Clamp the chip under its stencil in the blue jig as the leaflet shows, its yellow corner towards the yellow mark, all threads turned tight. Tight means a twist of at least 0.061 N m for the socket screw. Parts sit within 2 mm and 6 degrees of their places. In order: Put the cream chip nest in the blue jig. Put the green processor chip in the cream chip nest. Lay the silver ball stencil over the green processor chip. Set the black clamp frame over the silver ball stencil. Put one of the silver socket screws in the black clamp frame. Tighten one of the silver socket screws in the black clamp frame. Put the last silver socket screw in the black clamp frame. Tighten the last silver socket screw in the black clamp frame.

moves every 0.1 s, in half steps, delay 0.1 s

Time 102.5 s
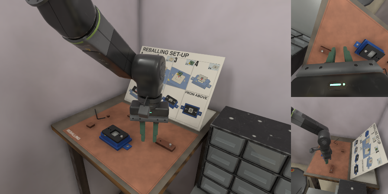C526 R504590360500600500400500501026e463469306

R532498498502404499500
R531498499500404500500
R530498502500404500500
R530500502500402500500
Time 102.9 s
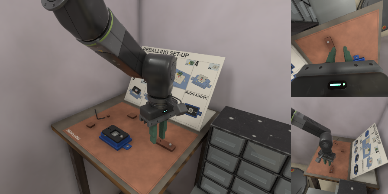C526 R511590360500600500425500433026e466470306

R528498503500402500500
R526498502500402500500
R524500503502404499500
R521504503502416499500
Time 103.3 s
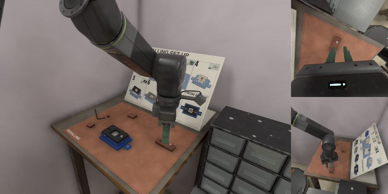C526 R518590361500600500491499400026e470473308

R516508502500430500500
R510514501500456500500
R504518499500478500500
hold
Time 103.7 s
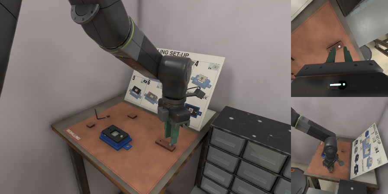C526 R521592362500600500541500409026e472475310

hold
hold
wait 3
R501500497
hold
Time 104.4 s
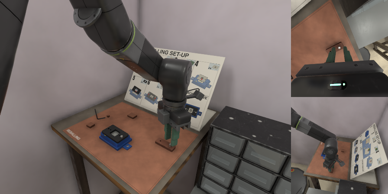C526 R521593362500600500544500410026e473475310

hold
hold
R499500498502500499493
R499502498
R499504498
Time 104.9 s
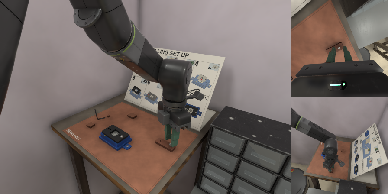C526 R522594362501600500544500410026e473475310

R499508498
R499510498
R501510497
R501508497
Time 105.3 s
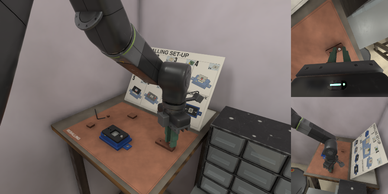C526 R521596362501600500544500410019e473476311

R499506498
hold
hold
R501498497501500502482
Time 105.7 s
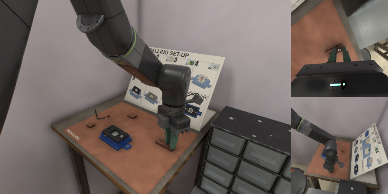C526 R521597362501600500544500410019e474477312

hold
R501498497500500500500
hold
R499498498
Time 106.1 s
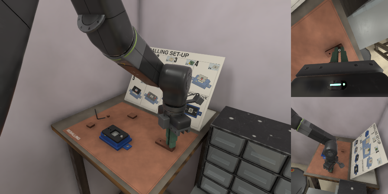C526 R522597362500600500544500410007e474477312

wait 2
R499490498
R497478499500498500500
R485458503500494500500
R468446507500486500500
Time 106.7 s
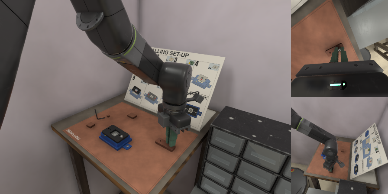C526 R521595362500600500545500411007e473476311

R441456515500474500500
R416476525500462500500
R403490528500458500500
R402496527500456500500
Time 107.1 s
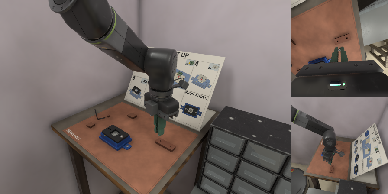C526 R509586366501600500561500421007e465471308

R402498527501456502500
R402500527501458502500
R402500527501458502500
R404498525500458500500
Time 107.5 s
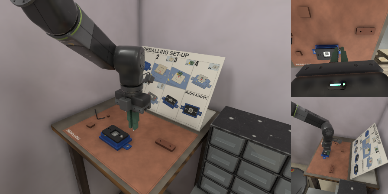C526 R487586373501600500584500445007e454469309

R418498521500464500500
R436498516501472502500
R461504509501482502500
R479508504500490500500
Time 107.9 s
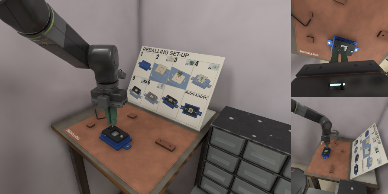C526 R469586378501600500595500470007e445469311

R493506500
R499502498
R501500497501500502500
hold
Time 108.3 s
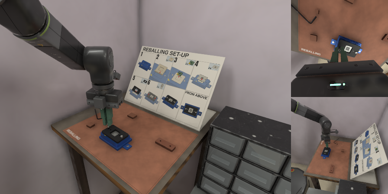C526 R467588379501600500597500474007e444469312

R499498498500500500500
hold
hold
hold
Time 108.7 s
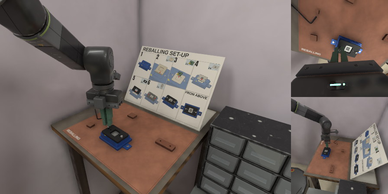C526 R467588379500600500597500475007e444469312

hold
R501500497
R502502499
R500504500
R499504498
R501504497
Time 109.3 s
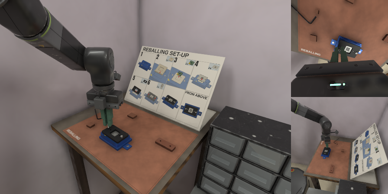C526 R467589379500600500597500475007e444470312

R501502497
R499502498
R499502498
R501502497
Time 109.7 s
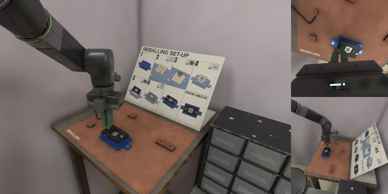C526 R467590379500600500597500475007e444470313

R501500497
hold
hold
R499502498
R499506498
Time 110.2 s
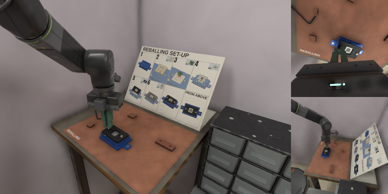C526 R467590379500600500597500475007e444470313

hold
R501502497
R501502497
R501502497
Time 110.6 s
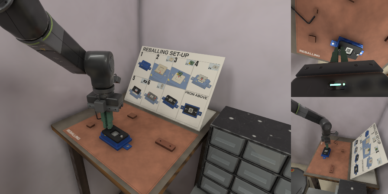C526 R467591379500600500597500475007e444471314

R499502498
hold
R499500498
hold
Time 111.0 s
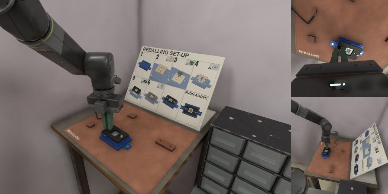C526 R467592379500600500597500474007e444471314

hold
R499500498500528500500
R499500498500560500500
R499500498500586500500
R499500498500602500500
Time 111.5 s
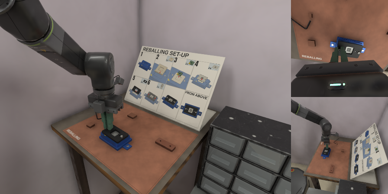C526 R467592379500600500589500454007e444471314

R499500498500608500500
R499498498500610500500
R499500498500612500500
R499500498500612500500
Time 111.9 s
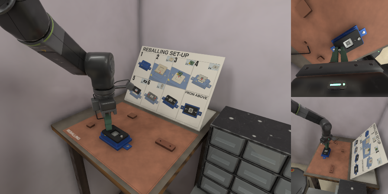C526 R467592379500600500529500404007e444471314

R497500499502610499500
R497498499502610499500
R497498499501610502500
R497498499501610502500
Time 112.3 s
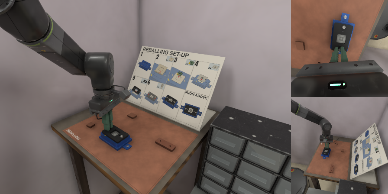C526 R467592379501600500448500414007e444471314

R497498499501612502500
R497498499500612500500
R497498499500610500500
R499498498502610499500
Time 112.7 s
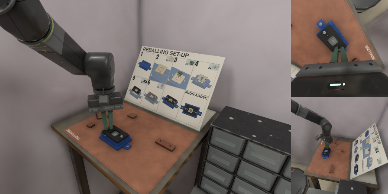C526 R467592379500600499402500481007e444471314

R499498498503610501500
R499498498503610501500
R499498498500610500500
R499498498500610500500
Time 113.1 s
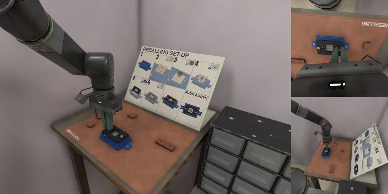C526 R467592379500600500420500560007e444471314

R499498498500610500500
R499498498500610500500
R499498498502610499500
R499498498502608499500
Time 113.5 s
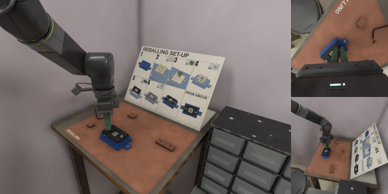C526 R467592379500600500492500600007e444471314

R499498498501608502500
R499498498501610502500
R499498498500610500500
R499498498500606500500
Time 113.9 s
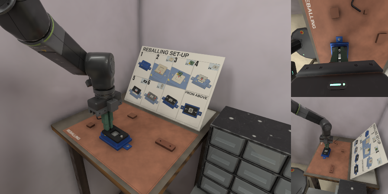C526 R467592379500600500569500573007e444471314

R499498498502592499500
R499498498502572499510
R499498498500540500509
hold
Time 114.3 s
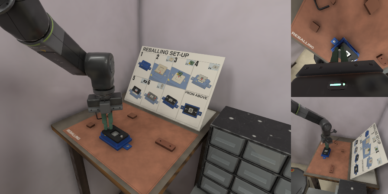C526 R467592379500600500599500512007e444471314

hold
hold
R501498497500500500500
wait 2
R499498498500472500500
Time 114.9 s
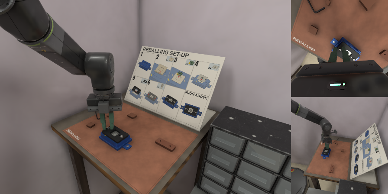C526 R467592379500600500600500507016e444471314

R499498498500440500500
R501498497500414500500
R501500497500398500500
R501498497500392500500
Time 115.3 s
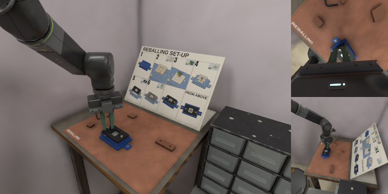C526 R467592379500600500589500545016e444471314

R499498498500392500500
R499498498501390502500
R499498498501390502500
R501498497500392500500
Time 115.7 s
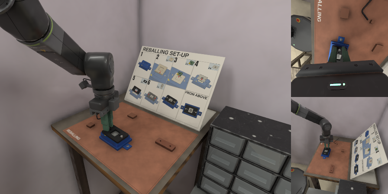C526 R466592379500600500527500596016e444471314

R501498497500392500500
R499498498500390500500
R499498498500390500500
R501498497500390500500
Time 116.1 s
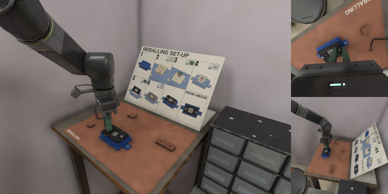C526 R466592379500600500446500584016e444471314

R501498497500390500500
R501498497500392500500
R499498498500392500500
R499498498500390500500
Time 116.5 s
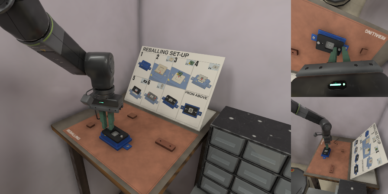C526 R467592379500600500401500517016e444471314

R501498497500390500500
R501498497500390500500
R501498497500390500500
R499498498500392500500
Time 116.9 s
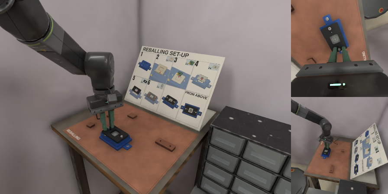C526 R467592379500600500422500438016e444471314

R500498500500392500500
R499500498500390500500
R501500497500390500500
R501498497501390502500
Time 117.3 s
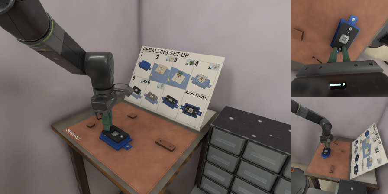C526 R466592379500600500494500400016e444471314

R501498497501392502500
R501498497500392500500
R499498498500394500500
R499498498500408500500
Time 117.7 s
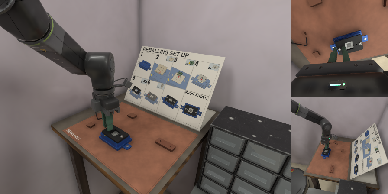C526 R467592379500600500570500428016e444471314

R501498497500428500484
R501498497501462502500
hold
R499498498502502499500
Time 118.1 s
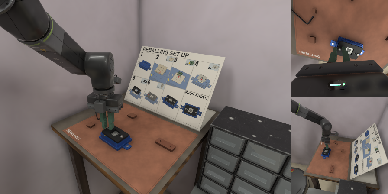C526 R467592379500600500596500473009e444471314

R499498498502508499500
R499498498500528500500
R499498498500554500500
R499498498500580500500
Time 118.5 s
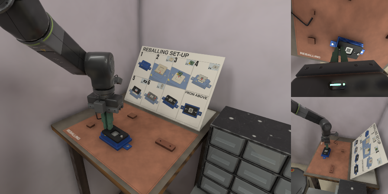C526 R467592379500600500593500464007e444471314

R499498498500600500500
R499500498500608500500
R499502498500610500500
R499504498500610500500
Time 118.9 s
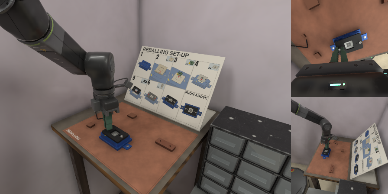C526 R467592379500600500548500412007e444471314

R499506498500608500500
R499506498500608500500
R499506498500610500500
R499504498500610500500
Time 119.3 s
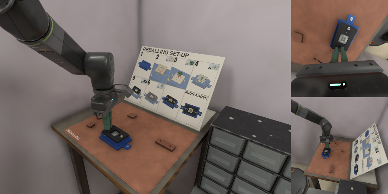C526 R467592379500600500467500406007e444471314

R499504498500610500500
R499504498500610500500
R499504498500608500500
R499504498500608500500
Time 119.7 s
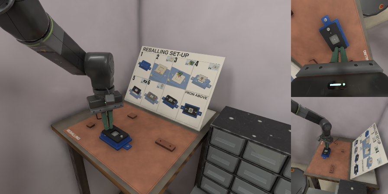C526 R467592379501600500408501462006e444471314

R499504498501610502500
R499504498501610502500
R499504498500610500500
R498504497500610500500
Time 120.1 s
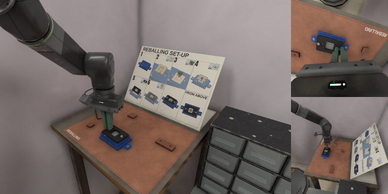C526 R467592379500600500410500543006e444471314

R498504497500610500500
R499504498501610502500
R499504498501608502500
R497504499500608500500
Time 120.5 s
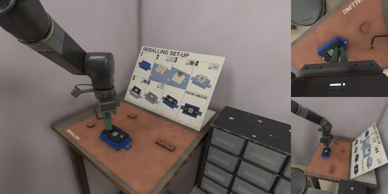C526 R467592379500600500472500596006e444471314

R497504499500610500500
R497504499502610499500
R497504499502610499500
R497502499501608502500
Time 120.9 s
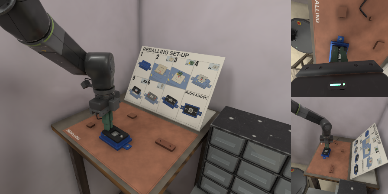C526 R467592379501600500552500585006e444471314

R497500499501606502500
R497500499502592499500
R497498499502572499510
R497498499501540502500
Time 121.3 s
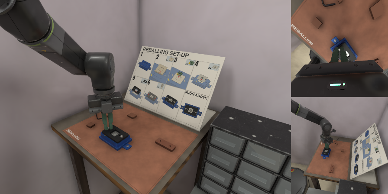C526 R467592379500600500597500524006e444471314

R497498499501512502500
R499498498
hold
hold
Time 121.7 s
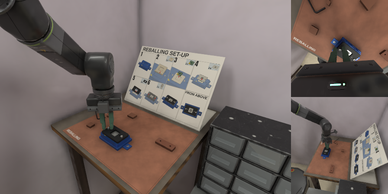C526 R466592379500600500600500507016e444471314

hold
R501498497500472500500
R501498497500440500500
R501498497500416500500
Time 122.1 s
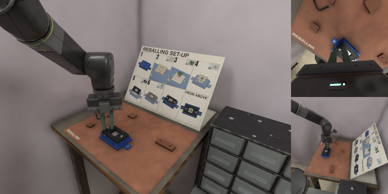C526 R466592379500600500598500522016e444471314

R499498498500398500500
R499498498500392500500
R499500498501392502500
R501500497501390502500
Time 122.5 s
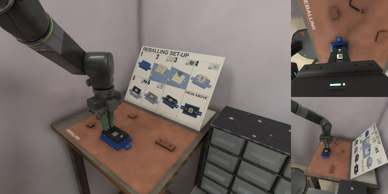C526 R466592379500600500555500583016e444471314

R502498499500390500500
R502498499500390500500
R499498498500390500500
R499498498500392500500
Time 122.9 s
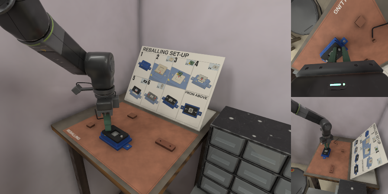C526 R467592379500600500475500597016e444471314

R499498498500392500500
R501500497500390500500
R501500497500390500500
R501498497500392500500
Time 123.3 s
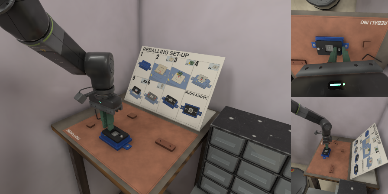C526 R467592379500600500411500546016e444471314

R499498498500392500500
R499498498500390500500
R501498497500390500500
R501498497500390500500
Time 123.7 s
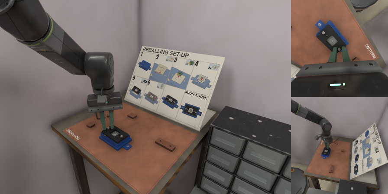C526 R466592379500600500406500465016e444471314

R501498497500390500500
R499498498500392500500
R499498498500392500500
R499498498500390500500
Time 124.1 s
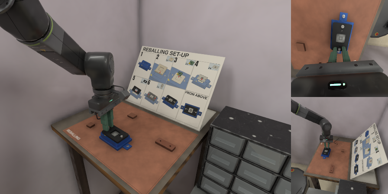C526 R466592379500600500463500407016e444471314

R501500497500390500500
R501500497500390500500
R501498497501390502500
R499498498501392502500
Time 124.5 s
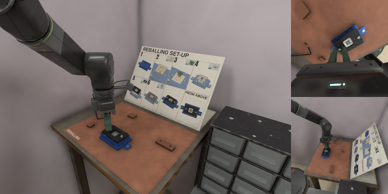C526 R467592379500600500545500411016e444471314

R500498500500394500500
R500498500500408500500
R501498497500430500484
R499498496500462500500
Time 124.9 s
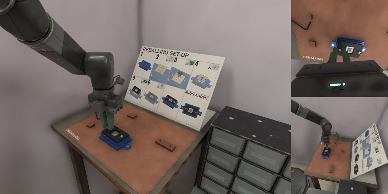C526 R467592379500600500593500464016e444471314

hold
R501500497500502500500
R499500498500510500500
R499500498500528500500
